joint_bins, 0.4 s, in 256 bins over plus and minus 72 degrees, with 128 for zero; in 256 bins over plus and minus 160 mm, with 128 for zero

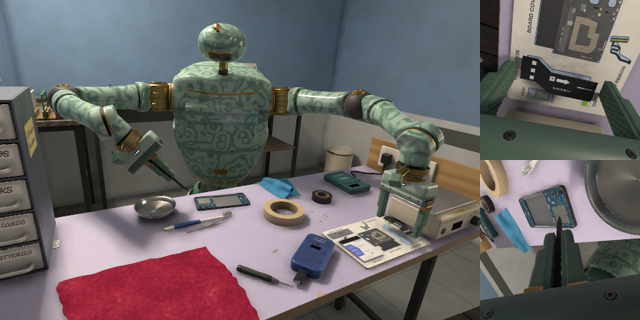R joints 112 59 -95 108 -71 67 -166, 525 -150 97, -5 71 -70, 5 -70 -71, 5. L joints 121 41 -118 48 -99 96 -94, 680 436 46, 1 0 -100, -93 -37 -1, 89. Torso joints 139. Base. Camera 1277 -29 419, -94 9 -34, 8 100 5

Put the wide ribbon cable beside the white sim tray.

128 128 128 128 128 128 128 0 128 130 127 128 128 128 125 205 128 128 128 128
